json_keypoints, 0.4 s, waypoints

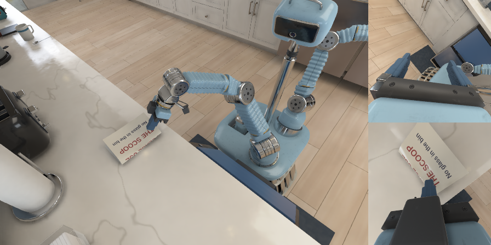R -256 -608 979, -28 -47 -84, -87 50 0, 0. L 381 294 964, 35 -73 -59, -74 -60 30, 94. Camera 224 -837 1591, -49 41 -76, 71 70 -8
{"right": {"points": [-222.5, -551.4, 1079.2, -246.9, -612.9, 978.7, -264.2, -602.9, 978.7]}, "left": {"points": [339.3, 381.4, 1034.8, 338.6, 260.0, 980.8, 423.4, 328.2, 946.8]}}

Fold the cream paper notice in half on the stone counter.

{"right": {"points": [-210.6, -554.4, 1044.8, -244.3, -610.8, 943.9, -259.8, -598.2, 944.0]}, "left": {"points": [339.5, 381.4, 1034.9, 338.7, 260.1, 980.7, 423.5, 328.3, 946.7]}}
